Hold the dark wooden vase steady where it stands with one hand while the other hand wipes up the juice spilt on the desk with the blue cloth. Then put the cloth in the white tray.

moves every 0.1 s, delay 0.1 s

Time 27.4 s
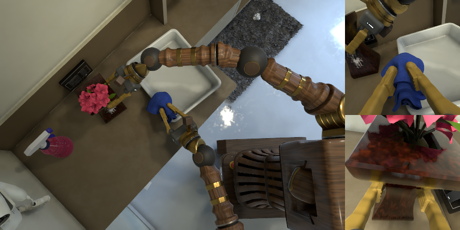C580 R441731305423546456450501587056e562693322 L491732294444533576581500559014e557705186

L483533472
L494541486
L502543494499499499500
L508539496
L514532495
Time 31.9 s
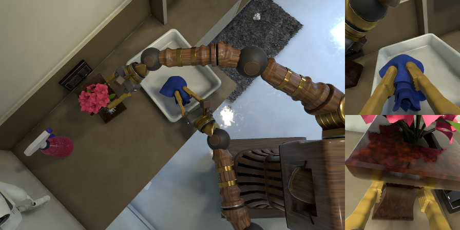C580 R441731305423546456450501587055e562693322 L506731311447527580583500555013e559711195

hold
R506500500501500501520 L502509501
R506500500501500501540 L501517503
R506500500501501500540 L500525505
R506498499500501500533 L500527506
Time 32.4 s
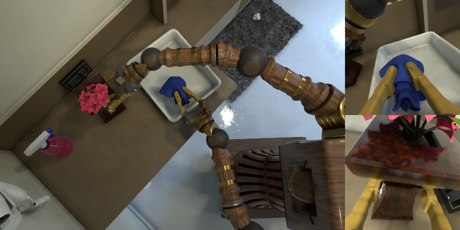C580 R441731305423546456450500587076e562693323 L505734312447528580583500555013e559713196

L500526505
L500523504500500500536
L502515502
hold
L503503499
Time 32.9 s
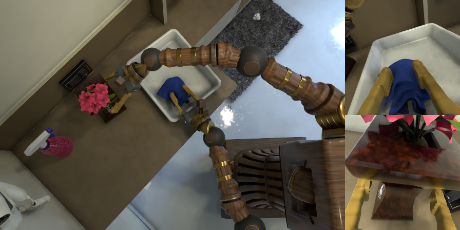C580 R441731305423546456451500587100e562693323 L504743314447527580583500555045e561720199

hold
hold
hold
hold
hold
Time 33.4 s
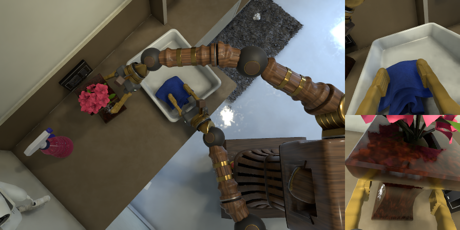C580 R441731305423546456451500587100e562693323 L504743314447527580583500555050e561721199

L503500499
hold
hold
L503500499
hold
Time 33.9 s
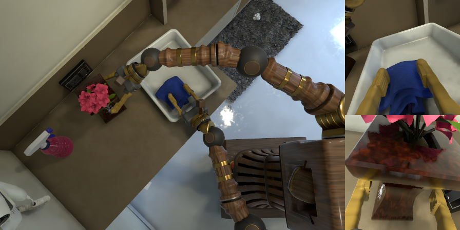C580 R441731305423546456451500587100e562693323 L504743314447527580583500555050e561720200

hold
hold
R516496506 L506489496499501500505
R526492513 L508477493499501500509
R537487519 L510465488
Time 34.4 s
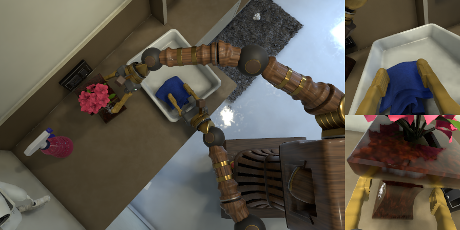C580 R443730306423546456451500587100e562692323 L504741314447527580583500555056e561720199

R542484521e522481524 L512461485500500500500
R543479520 L515458479
R544473519 L520456473
R544464516 L524455468
R542459513 L525457466
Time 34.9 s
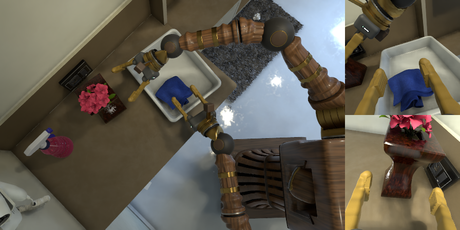C580 R457724313423546456451500587100e577680338 L508726307447527580583500555059e558708190

R536461509 L523464470
R528468506 L518472476
R518480504 L512483485
hold
hold
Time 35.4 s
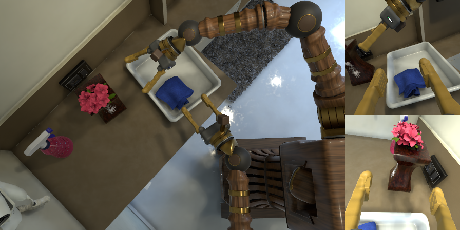C580 R470710317423546456451500587100e590670343 L516712296447527580583500555059e556698177

R503498500
hold
hold
hold
hold
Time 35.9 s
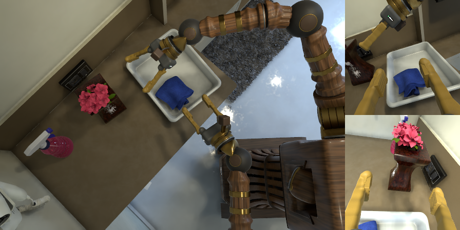C580 R470710317423546456451500587100e591669343 L516711295447527580584500555059e556698177

L502501500
hold
hold
hold
hold
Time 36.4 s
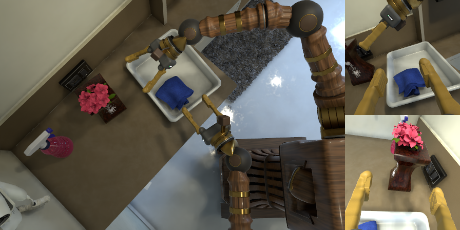C580 R470710317423546456451500587100e591669343 L516712295447527580583500555059e556698177

hold
hold
hold
hold
hold
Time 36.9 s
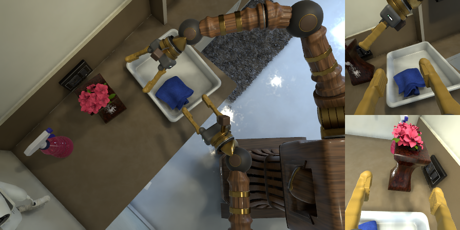C580 R470710317423546456451500587100e591669343 L516712295447527580584500555059e556698177

hold
hold
hold
hold
hold
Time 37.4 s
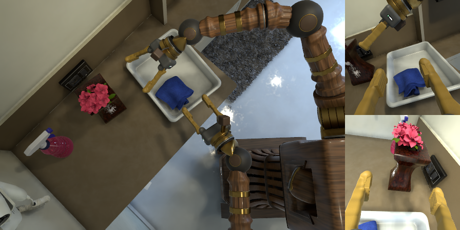C580 R470710317423546456451500587100e591669343 L516712295447527580584500555059e556698177

hold
hold
hold
hold
hold
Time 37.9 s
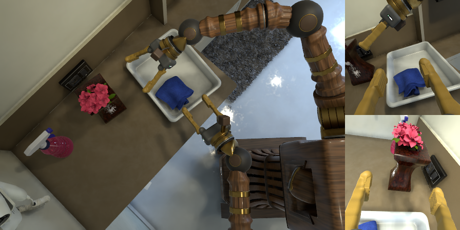C580 R470710317423546456451500587100e591669343 L516712295447527580584500555059e556698177

done
